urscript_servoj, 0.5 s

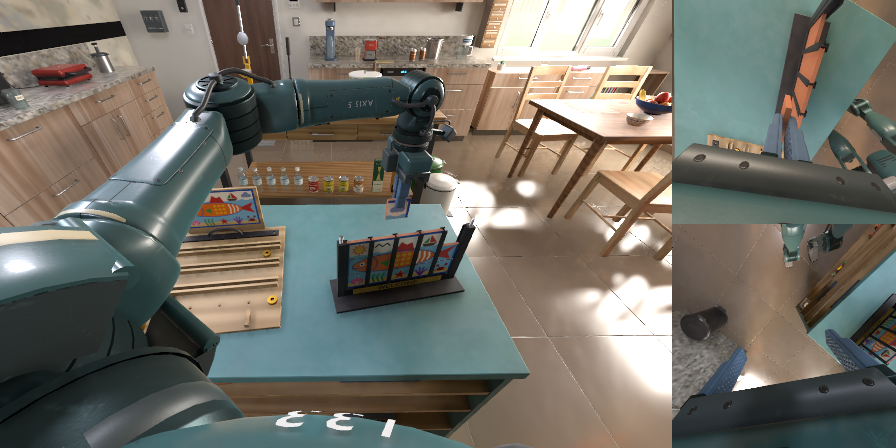R joints 135 60 -99 120 -55 104 -117, 320 -240 418, 0 0 -100, 0 100 0, 110. L joints 100 32 -98 73 -82 91 -6, 559 200 259, -1 1 -100, -72 -70 0, 7. Torso joints 496. Base. Head 34 40. Camera 100 48 583, 63 43 -64, 56 -83 0
servoj([2.3584, 1.0484, -1.7331, 2.0978, -0.9646, 1.8220, -2.0469]) # right
rq_move(0) # right
servoj([1.7385, 0.5624, -1.7038, 1.2769, -1.4235, 1.5800, -0.0961]) # left
rq_move(239) # left
set_torso([0.496])
set_base([0.000, 0.000, 0.0000])
set_head([0.5991, 0.7000])

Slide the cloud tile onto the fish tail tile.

servoj([2.3587, 1.0468, -1.7326, 2.0978, -0.9629, 1.8212, -2.0451]) # right
servoj([1.6819, 0.0897, -1.6816, 0.6867, -1.4183, 1.5986, -0.1907]) # left
rq_move(255) # left
set_base([0.000, 0.000, -0.0001])
set_head([0.5976, 0.7001])
